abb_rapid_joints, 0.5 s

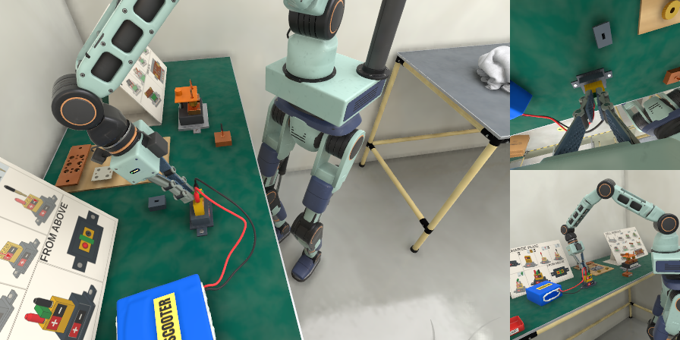R joints -11 50 -19 84 24 73 18, 499 34 95, -37 18 -91, -56 -83 7, 9. Torso joints 425. Base. Camera 678 444 585, -49 -50 -71, -71 70 -1
MoveAbsJ [-11.2,50.4,-19.4,84.0,24.4,73.0,17.9], vmax, fine, tool0;
g_MoveTo 8.9;
Set_torso [425.3];
Set_base [0.0,0.0,0.0];

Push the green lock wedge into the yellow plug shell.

MoveAbsJ [-11.6,50.2,-19.5,84.1,24.2,73.1,18.3], vmax, fine, tool0;
g_MoveTo 19.0;
Set_base [-0.1,0.1,0.0];
